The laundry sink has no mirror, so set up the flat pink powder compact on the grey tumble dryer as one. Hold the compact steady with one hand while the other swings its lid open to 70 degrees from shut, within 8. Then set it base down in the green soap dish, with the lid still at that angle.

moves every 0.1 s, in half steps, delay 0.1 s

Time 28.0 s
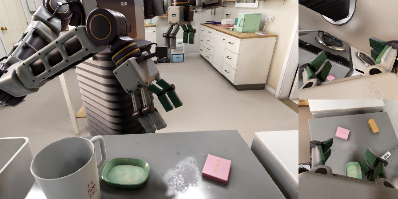C526 R512557347550582474453500412090e393549389 L528538451500600501570499572112e581494535

R599542483
R589554487
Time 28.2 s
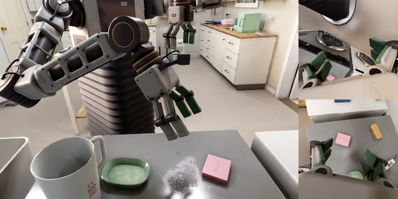C526 R523562345550582474453500411090e403550389 L528538451500600501570499572112e581494535

R578564490498502498500
R556560492
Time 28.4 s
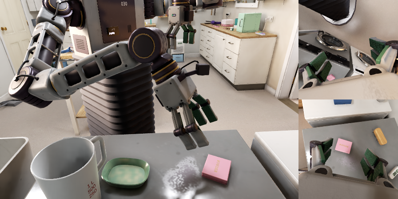C526 R531569344550582473453500412090e411552390 L528538451500600501570499572112e581494535

R530544496
R510524500 L498498502
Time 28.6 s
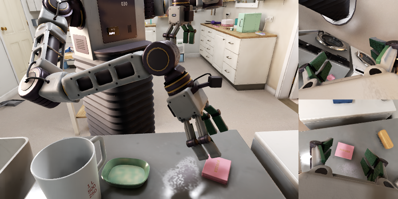C526 R536575343550582473453500412090e414553391 L528538451500600501570500572112e581494535

R500510502
hold
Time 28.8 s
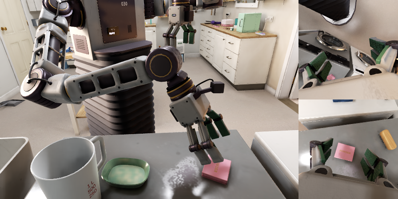C526 R536576343550582473453500412090e414553391 L528538451500600501570500572112e581494535

hold
hold
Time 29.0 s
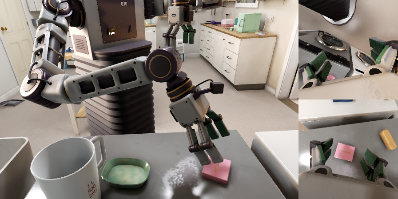C526 R536576343550582473453500412090e414553391 L528538451500600501570500572112e581494535

hold
hold
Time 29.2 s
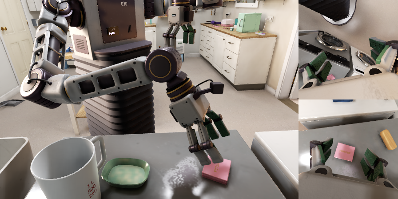C526 R536576343550582473453500412090e414553391 L528538451500600501570500572112e581494535

hold
hold
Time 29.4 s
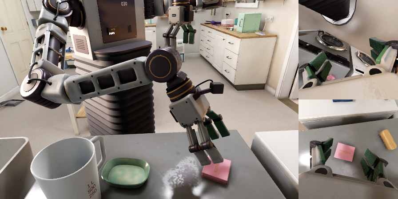C526 R536576343550582473453500412090e414553391 L528538451500600501570500572112e581494535

R498494502
R497492505
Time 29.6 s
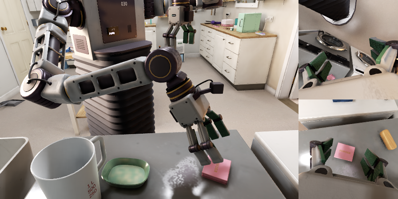C526 R536576343550582473453500412090e414553391 L528538451500600501570500572112e581494535

hold
hold
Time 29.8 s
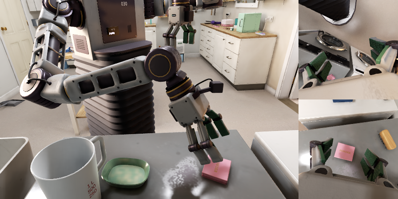C526 R535575343550582473453500412090e414553391 L528538451500600501570500572112e581494535

hold
R506506501500500500493
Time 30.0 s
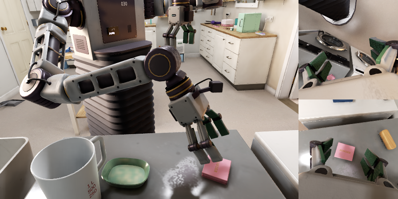C526 R535575343550582473453500412090e414553391 L528538451500600501570500572112e581494535

R514516499
R520528496
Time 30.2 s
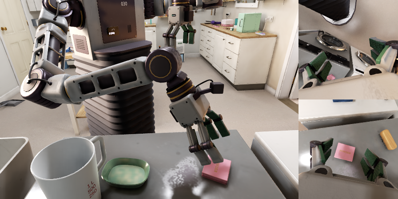C526 R537577343550582473453500412083e415554391 L528538451500600501570500572112e581494535

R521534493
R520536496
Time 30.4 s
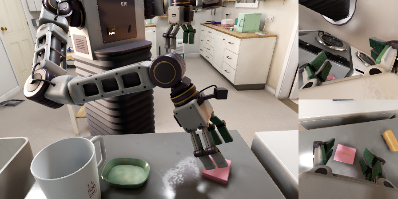C526 R539581342550582473453500412083e417554392 L528538451500600501570500572112e581494535

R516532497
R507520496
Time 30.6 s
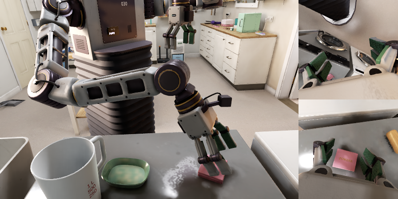C526 R541585341550582473453500412083e419555393 L528538451500600501570500572112e581494535

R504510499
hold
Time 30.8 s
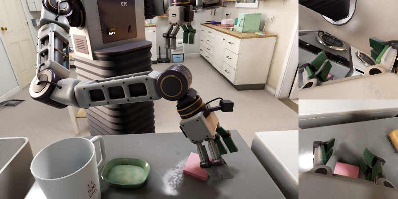C526 R542587341550582473453500412083e419555393 L528538451500600501570500572112e581494535

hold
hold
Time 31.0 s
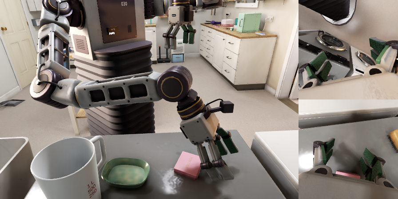C526 R542587341550582473453500412083e420555393 L528538451500600501570500572112e581494535

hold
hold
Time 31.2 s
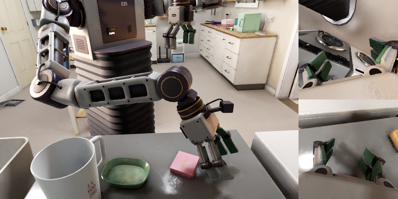C526 R542587341550582473453500412083e419555393 L528538451500600501570500572112e581494535

R487480507500500500507
R474460512e483502497
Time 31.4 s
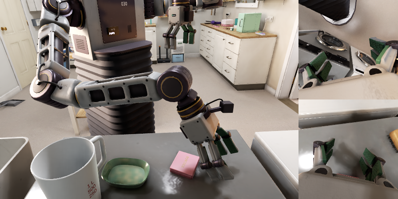C526 R540584341550582473453500412083e419555393 L528538451500600501570500572112e581494535

R447448519
R422450527500498500500
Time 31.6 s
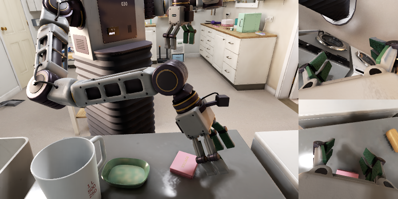C526 R534579343551582473453500412083e414555393 L528538451499600501570500572112e581494535

R408460528
R412474527
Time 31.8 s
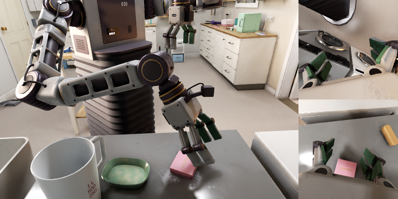C526 R527576346551582473453500412090e404555392 L528538451500600501570500572112e581494535

R433486520
R456490513
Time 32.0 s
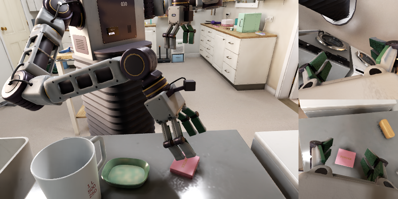C526 R519575348551581473453500412090e396554392 L528538451500600501570500572112e581494536

R479494508
hold
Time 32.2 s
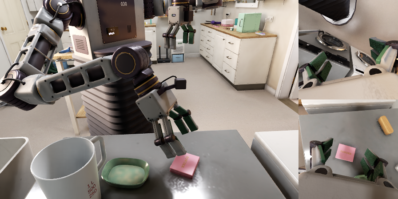C526 R516574348551582473453500412090e393554392 L528538451500600501570500572112e581494535

hold
hold
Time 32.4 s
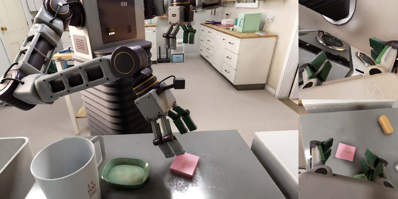C526 R516574348551582473453500412090e393554392 L528538451500600501570500572112e581494535

hold
hold
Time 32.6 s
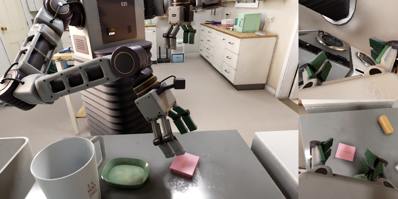C526 R516574348551582473453500412090e393554392 L528538451500600501570500572112e581494535

hold
R506508499500500500493
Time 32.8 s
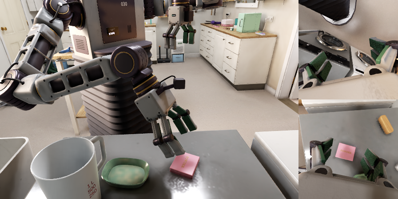C526 R516574348551582473453500412090e393554392 L528538451500600501570500572112e581494535

R511518496
R519532492
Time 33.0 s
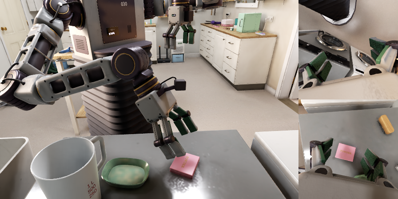C526 R518577347551582473453500412083e394554392 L528538451500600501570500572112e581494535

R520538490
R521540493
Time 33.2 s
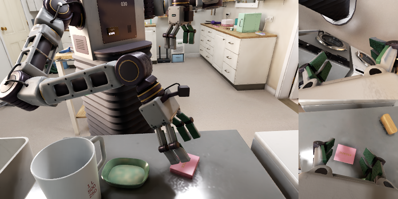C526 R520581346551582473453500412083e397556393 L528538451500600501570500572112e581494535

R515532495500500498500
R509520496
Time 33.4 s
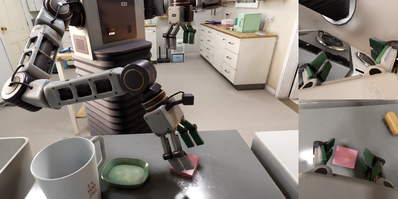C526 R522585345551582474453500411083e398557393 L528538451500600501570500572112e581494535

R504512499
R500504502500500500500
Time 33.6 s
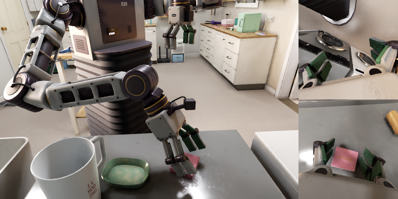C526 R522587345551582474454501411083e399557394 L528538451500600501570500572112e581494535

hold
hold
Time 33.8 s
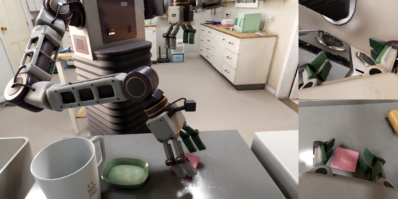C526 R522587345551582474454501411083e399557394 L528538451500600501570500572112e581494535

hold
hold
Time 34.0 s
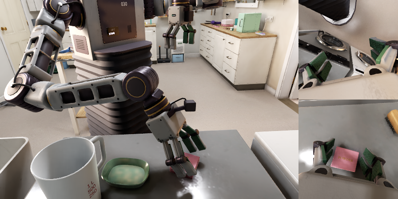C526 R522587345551582474454501411083e399557394 L528538451500600501570500572112e581494535

R500496502500500500460
R500496502500500500460
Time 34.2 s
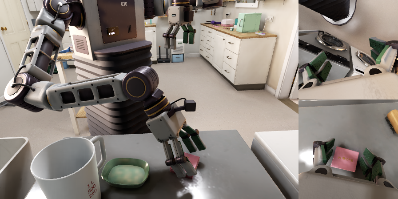C526 R522587345551582474454501411079e399557394 L528538451500600501570500572112e581494535

R498496502500500500460
R498496502500500500460
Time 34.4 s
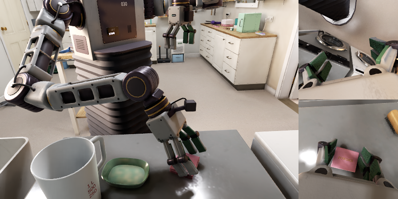C526 R522587345551582474454501411071e399557394 L528538451500600501570500572112e581494535

R498498502500500500490
R500498502500500500490
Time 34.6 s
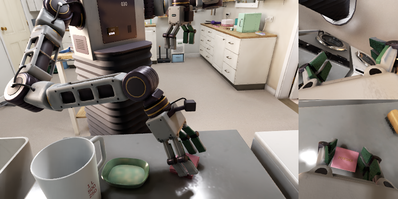C526 R522587345551582474454501411071e399557394 L528538451500600501570500572112e581494535

R498490502500500500490 L499498494498496502484
R498478502 L498496480500490508500
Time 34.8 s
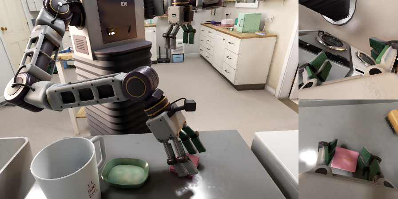C526 R522586345551582474453501411071e399557394 L528538450498600501568501573108e580494535

R498460502500496498500 L496496462499484515500
R496446501501488494500 L494496442498478519500
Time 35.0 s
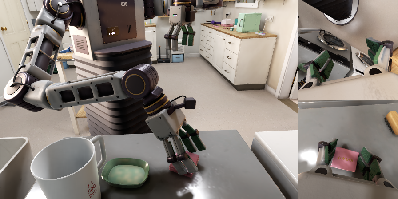C526 R522582345552581475455501410071e398556393 L528538445492600500563505578096e580495533

R494444501502480489500e491490494 L494498432499472523500
R492448502501474487500 L491500428499470525500
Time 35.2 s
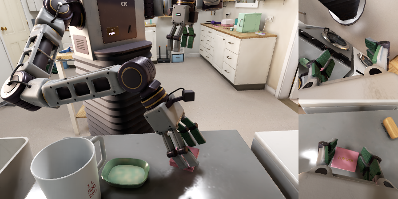C526 R521577345558579480463504407071e397555392 L527538437484599499554510584096e579497529

R490454502503472485500 L491502428497470525500
R488454501503470485500 L491502428497470523500
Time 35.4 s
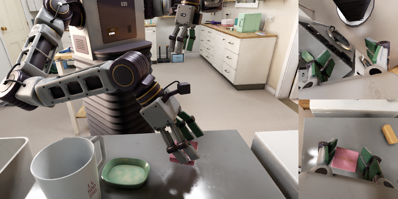C526 R521573345562577485471506405071e394554392 L526538431477597497546513588096e578499524

R486458501503470485500 L493502430497470523500
R486458501503470485500 L491504430495470526500
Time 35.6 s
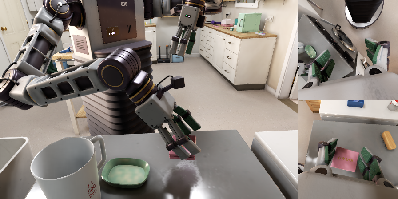C526 R519569345567574493482508402071e392552391 L526539423470595494535517592096e576501520

R484462501503470485500 L491506430495468526500
R484462499503470485500 L491506430497468523500
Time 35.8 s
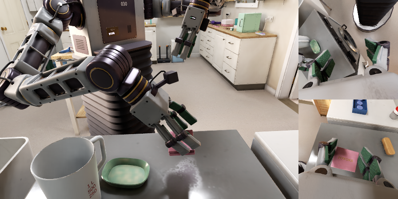C526 R518565345571570502493510401071e391551391 L525540415462592489522520595096e575504517

R482464500503470485500 L490506433497470523500
R480464500503470485500 L490508433497470525500
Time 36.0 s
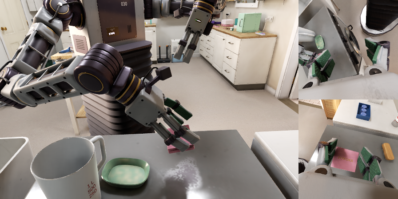C526 R516562344574566511505511401071e390551390 L524541407456588484510522597096e573506514

R480468500503470485500 L490508435497468525500
R480468500503470485500 L491508437495468524500
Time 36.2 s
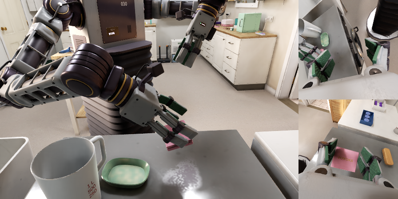C526 R513559344576562520516511402071e391551390 L523542400450584479496522597096e571509511

R480470500503468485500 L489508439495470524500
R478472501503468485500 L489510439497470525500
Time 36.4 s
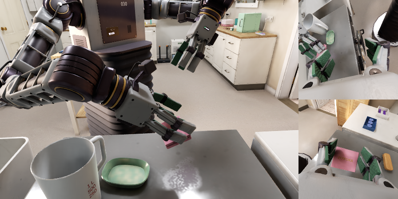C526 R511555343577556532531511406071e392550390 L521544391445578471481522596096e569512508

R478474501503470485500 L488510441497470525500
R476478501503470485500 L488510443497468523500e482526481
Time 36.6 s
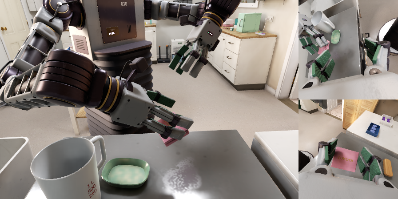C526 R508553343576551541542510410071e394550389 L520545385441573464469520593096e567515506

R476480501503470485500 L489510447497468523500e485522485
R478482501503470485500 L489510449495468526500
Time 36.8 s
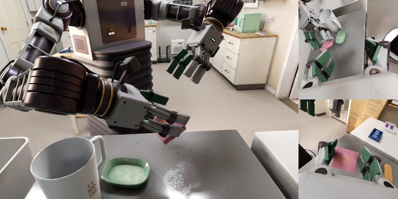C526 R505552343573546550552508415071e397549388 L519546379440567457456518588096e566516504

R478484501503470485500 L488512451495470526500
R478484501503470487500 L488510453497470523500
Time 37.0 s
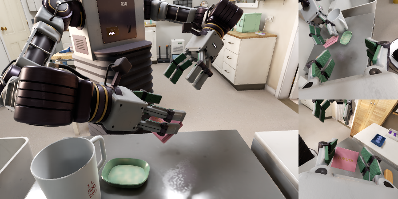C526 R504551343571543556560507420071e400548387 L518548374439563451448515584096e564520503

R477488499501470487500 L485510458497470523500
R478490501501472487500 L486510462497468525500
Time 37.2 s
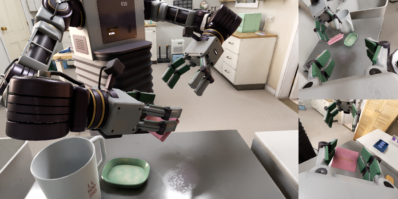C526 R501550342565538566571503429071e404546386 L516549368440556443436509576096e563522502

R482492502502476489500 L487510466497470523500
R486494503500484492500 L487510466496472521500
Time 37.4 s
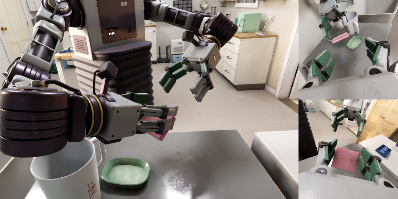C526 R499549342561535572576501435071e408544385 L515551364442551436428504569096e562525502

R493496504499490496500 L483512469497478517500
R496496503500496498500 L482512473
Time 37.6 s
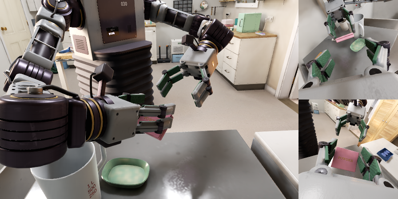C526 R498549342559534573578500437071e409543384 L513553361444547432423500564096e560527501

L486508482
L492502493
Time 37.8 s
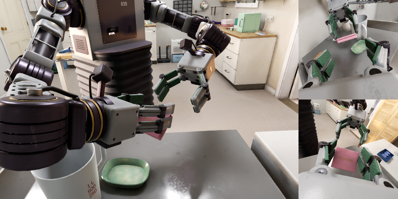C526 R498549342559534573578500437071e410543384 L512554358444547432423500564096e558528499

hold
hold
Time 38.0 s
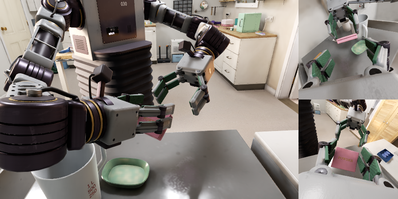C526 R498549342559534573578500437071e410543384 L512554358444547432423500563096e558528498

hold
hold
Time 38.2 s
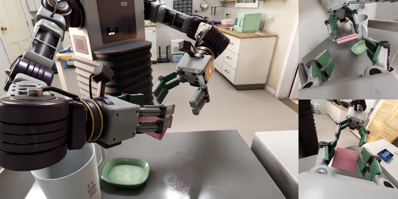C526 R498549342559534573578500437071e410543384 L512554359444547432423500563096e558528499

hold
R499496504
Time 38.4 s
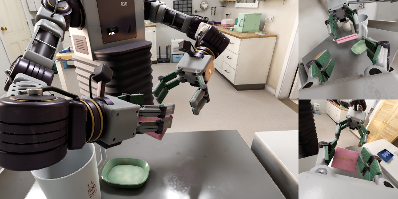C526 R498549342559534573578500437071e410543384 L512554359444547432423500563096e558528499

hold
L499492506
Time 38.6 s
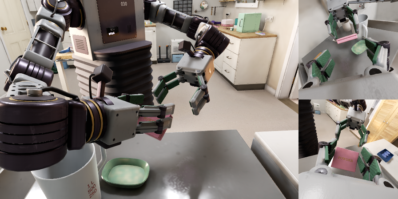C526 R498549342559534573578500437071e409543384 L512554359444547432423500563096e558528499

hold
hold
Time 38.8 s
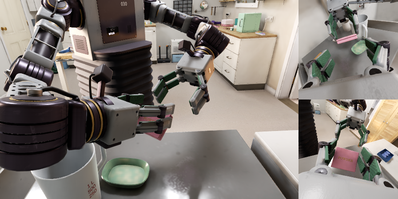C526 R498549342559534573578500437071e409543384 L512553359444547432423500563096e558528499

hold
L491502496
